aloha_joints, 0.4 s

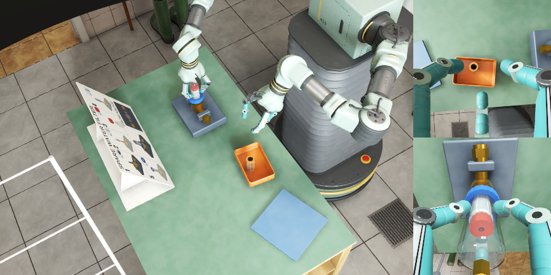R joints 101 17 -108 65 -104 98 -133, 615 -120 160, 0 0 -100, 84 -54 0, 36, tips 0 -26 146, 22 13 146, -24 13 146. L joints 97 44 -83 121 -145 106 -21, 541 173 252, 54 -5 -84, 35 -90 28, 55, tips 0 36 146, 31 -18 147, -31 -18 146. Torso joints 347. Camera 1020 938 1603, -20 -50 -84, -87 49 -9
[1.694, 0.762, -1.444, 2.110, -2.522, 1.850, -0.372, 0.39, 0.000, 0.036, 0.146, 0.031, -0.018, 0.147, -0.031, -0.018, 0.146, 1.767, 0.295, -1.887, 1.128, -1.808, 1.703, -2.313, 0.25, 0.000, -0.026, 0.146, 0.022, 0.013, 0.146, -0.024, 0.013, 0.146, 0.347]

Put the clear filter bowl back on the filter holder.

[1.694, 0.761, -1.444, 2.110, -2.522, 1.850, -0.372, 0.39, 0.000, 0.036, 0.146, 0.032, -0.017, 0.146, -0.031, -0.018, 0.147, 1.733, 0.297, -1.887, 1.133, -1.819, 1.667, -2.291, 0.15, 0.000, -0.005, 0.137, -0.002, -0.001, 0.133, 0.001, -0.004, 0.132, 0.347]
